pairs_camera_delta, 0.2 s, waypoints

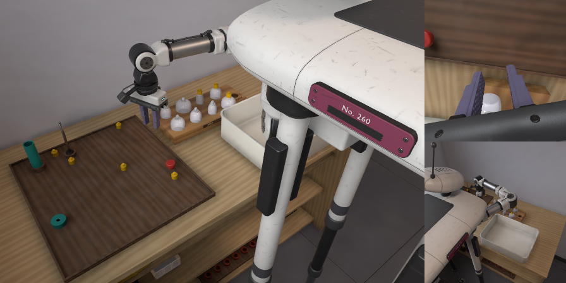R -194 -61 1104, -1 76 65, -87 -33 38, 31. Base. Camera 1528, 1 -77 -64

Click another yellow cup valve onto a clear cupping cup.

position x=-29 y=+31 z=-28 rotation rx=-0.1 ry=-0.2 rz=+0.1 | base forward=+0 left=+0 turn_left=+0.0
